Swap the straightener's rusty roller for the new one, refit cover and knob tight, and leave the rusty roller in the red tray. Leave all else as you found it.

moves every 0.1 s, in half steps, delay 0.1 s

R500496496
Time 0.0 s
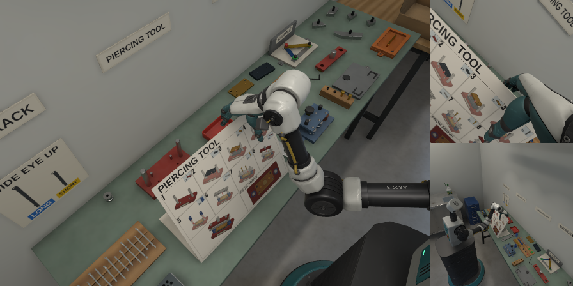C555 R518670382500600500414500551096t515488623i521606624m504606625r487607622l472604602e571685338

R500490496
R502474496e504478500
R502456496e508458501
R502440496502500502500e510444501
R502446496e508448501
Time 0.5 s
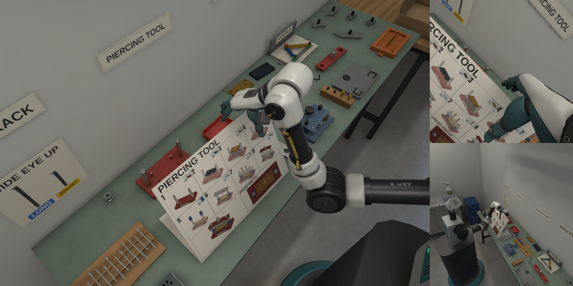C555 R518663382499600500414499551096t515488623i521606624m504606625r487607622l472604602e572680338

R500450498e508450503
R498462500e508456501
R498478498e510470497
R500492498500500498500
hold
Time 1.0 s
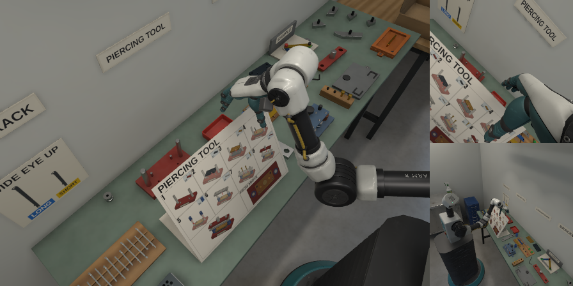C555 R518654382499600500414499551096t515488623i521606624m504606625r487607622l472604602e574668337

hold
hold
hold
B497500497
B486498486
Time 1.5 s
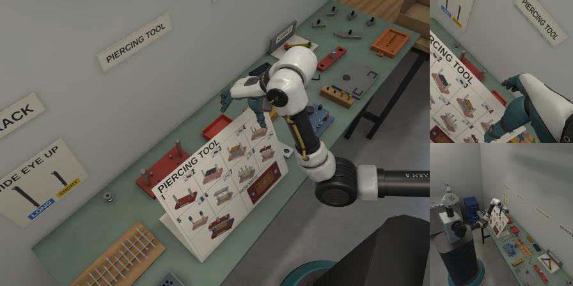C555 R518655382500600500414500551096t515488623i521606624m504606625r487607622l472604602e574668337

B473497474
R511490493500500502500 B467497468
B475498476
hold
hold
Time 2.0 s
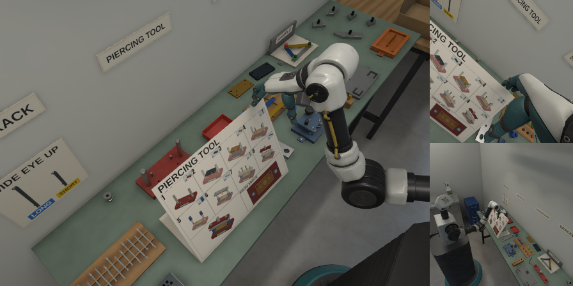C555 R540653384499600501419499558096t515488623i521606624m504606625r487607622l472604602e589668336

hold
hold
hold
hold
hold
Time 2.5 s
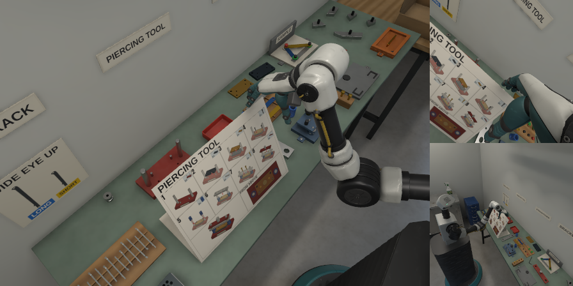C555 R536655385500600500418500558096t515488623i521606624m504606625r487607622l472604602e589668337

R500498496
hold
hold
hold
hold
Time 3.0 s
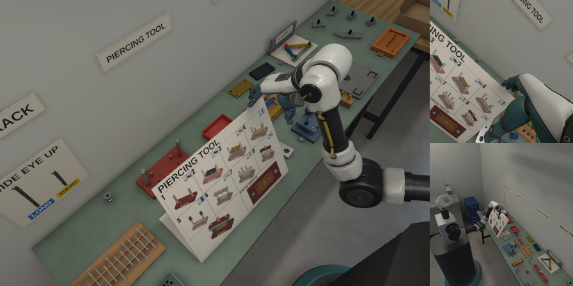C555 R537655385500600500418500558096t515488623i521606624m504606625r487607622l472604602e589668337

Ri501500500m501500500r500484501l500495502
Ri502500500r500456492l502471507
Rm502500500r502437465l506442492
Ri502500500r503451448l507441464
Rr502477456l505465455
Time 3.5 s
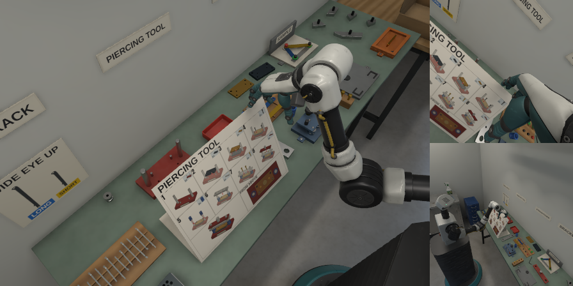C555 R537655385500600500418500558096t515488623i523605624m505606625r488550602l475559605e589668337

Rr501496479l501491465
Rr500500495l500500488
Rt500503501i500496501m500496500r500501496l501501494
R508500503500506500500t500512501i500485501m500488500
R517504510500516500500m500488500
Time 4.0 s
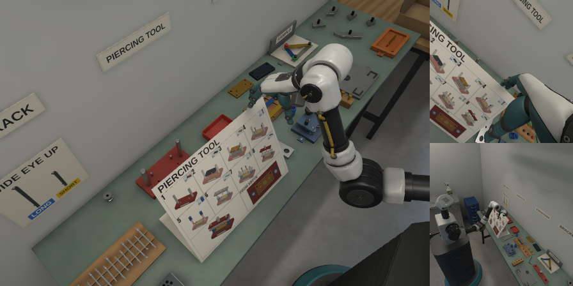C555 R537655385500600500419500558096t515489623i524603625m506604625r490540568l479539561e589668337

R534510523500530500500t500513500i500489500m500488500r500500499
R547516534500540500500t500511500i500489500m500488500
R557522541500550500500t500513500i500489500m500488500
R560522545502554500500t500507500i500496500m500489500
R560522545502556498500t500505500i500496500m500495500
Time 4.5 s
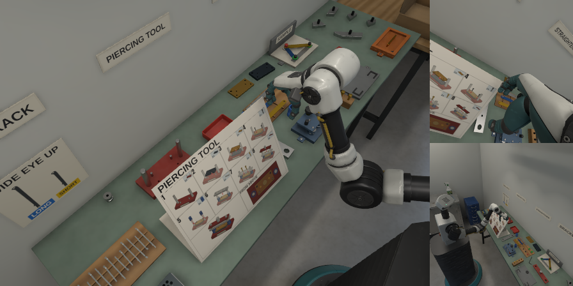C555 R548659394499600500442500581058t515509624i524582626m506584625r490540566l479539559e592673338

R560522545500556498500t500499500i500499500m501500500
R562522546500556498500t500509499i500494499m500497499r500500499
R562522548500556500500t500501500i500499500m500499500
R560526547500554500500t500509499i500495499m500495499
R556532549500552500500t500499500i500501500m500500501
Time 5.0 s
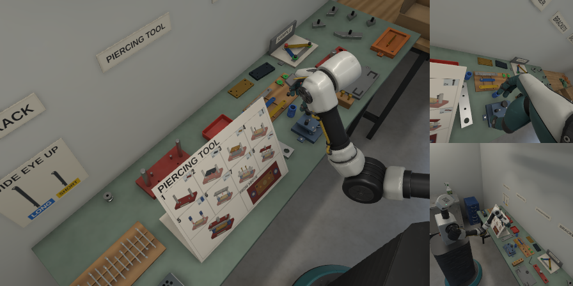C555 R563666407499600500488500599049t515515624i524578625m506579625r490540566l479539559e598678344

R550538551502548498500i500501500
R546544552500544498500
R540550552500540500500m500501500
R537554553500536500500
R537558555500536498500
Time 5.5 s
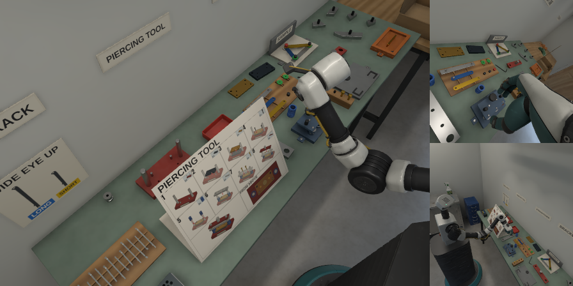C555 R575678421500600500528500596049t515515624i524579625m506579626r490540566l479539559e606683353

R535556553502536500500
R534554551502534500500
R534552549500532500500
R527538540500526500500
R520526528502520500500
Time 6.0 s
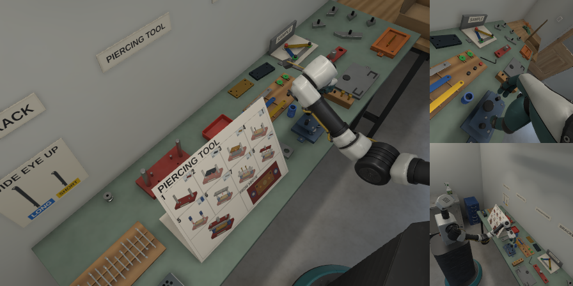C555 R584693435500600499555501583049t515515624i524579625m506580626r490540566l479539559e614685361

R509512513502510500500
hold
hold
R500496496
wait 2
R500494496
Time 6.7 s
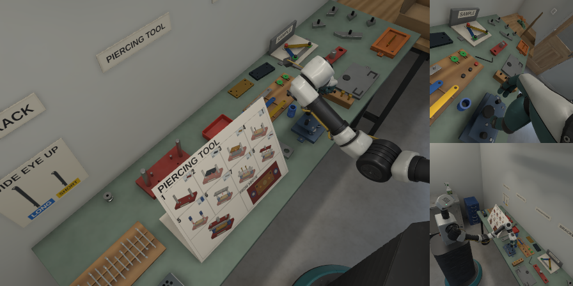C555 R586696438500600500561500580049t515515624i524579625m506580626r490540566l479539559e616685363

R501492494
hold
hold
hold
R501504494500508500500t500501500i500499500m500499499
R501512492500518500500t500507500i500497500m500496499l500500499
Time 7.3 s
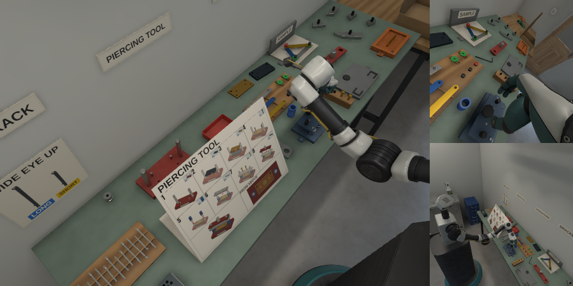C555 R586696438500600500561500579049t515515624i524579625m506580626r490540566l479539559e616685363

R501522492500530500500t500501500i500499500m500499500l500499500
R501530490500538500500t500508500i500496500m500496500r500500499l500500499
R501536490500538500500t500498500i500501500m500500501r500500501l500500501
R501536492500532500500i500501500
R501534494500520500500i500501500m500501500r500500501
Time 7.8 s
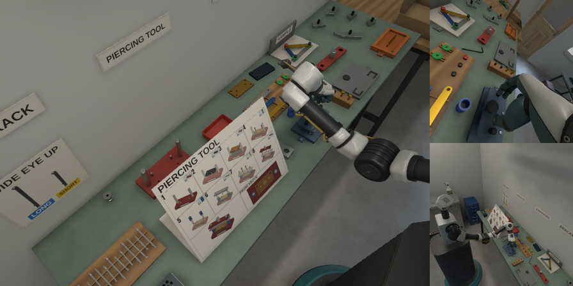C555 R586704436500600500581500559042t515520624i524576625m506576625r490540566l479539559e613683362

R501530494500508500500t500505500i500494500m500494500
R500522496500502500500t500511500i500488500m500487499
R500514496t500512500i500488500m500488500
Rt500503500i500498500m500498500
R500500496t501514496i499494498m500495497r500500498l500500498
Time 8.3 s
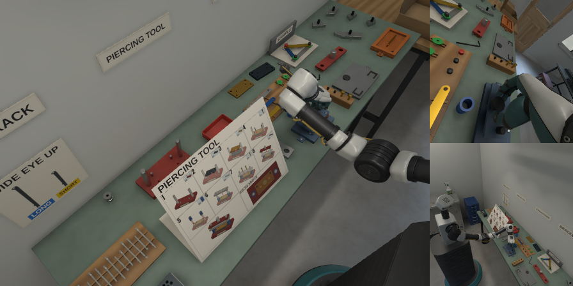C555 R586710436500600500584500554027t515526624i524568626m506567626r490540566l479539560e613683362

Rt503529489i498487495m499488494r500500497
Rt504537484i497481494m499483492l501500497
Rt504535485i497481494r500500497
Rt505536484i497478493m500481492r500500497l501501497
R500498496500496500500
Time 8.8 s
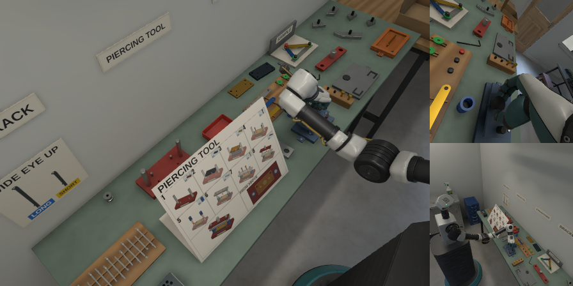C555 R586710436500600500584500554024t515529623i524569625m505567624r490540563l479539557e613683362

R500498496500478500500r500500497l500500498
R500498496500452500500i497479493r500500497l500500498
R500498498500420500500
R500498496500394500500t504535484r500501497l500501498
R502498496500384500500t504534485i497480494m499482493l500501498
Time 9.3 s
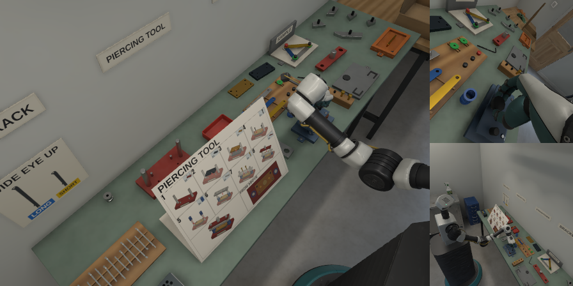C555 R586710436500600500556500583024t515529624i525568625m506567624r490540559l479540553e619691359

R500498498500380500500
R500498498500378502500t504533486m499483493r500501499l500501499
R500500496500380502500t504532486i497481494l500501499
R500500496500382502500t503531487i497482494m500484494r499502499
R500500496500386500500t503530488m500485494
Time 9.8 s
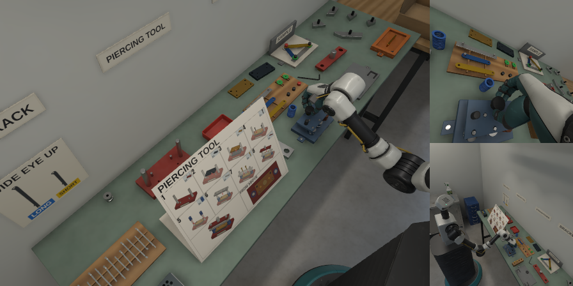C555 R586710436500600500456500590024t515529624i525568625m505567625r490541557l478542551e642702362

R501500494500386500500
R501500494498386500500t503529488
R501498494498388502500
R500498496498390502500t504528489i497483495m500485494
R501498494498402502500t502514496i499492498m501493498
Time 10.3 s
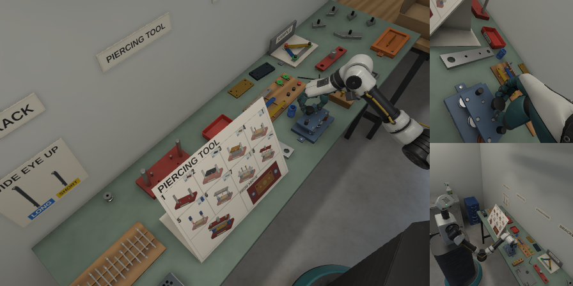C555 R586710436500600501401500513024t514528623i524568625m505567625r490543556l478542551e658691376

R501498494498420500500t501500500i500501500m500501500
R501498494500464500500t500498500i501503500m500503500
R503498494500514500500t500497500i500505500m500505500
R505498494500560500500t501495500i500506500m500506500r500499502l500499502
R503498494500588500500t502495500i500502500m501505500r500499504l500499503
